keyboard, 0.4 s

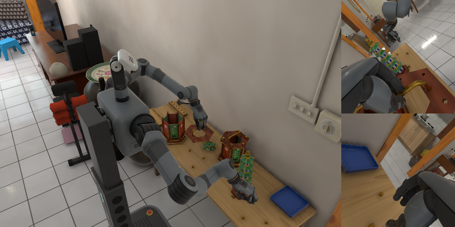R 327 1180 860, 4 100 -1, 89 -5 -46, 38, tips 17 20 123, 26 74 125, 6 74 124, -13 40 67. L 127 1060 1290, 3 100 -4, -53 5 85, 4, tips 16 -38 124, 25 -59 125, 6 -59 125, -14 -43 56. Base. Camera 1345, -3 59 80, 100 4 0

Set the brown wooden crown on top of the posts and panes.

L> a46 w96 x4
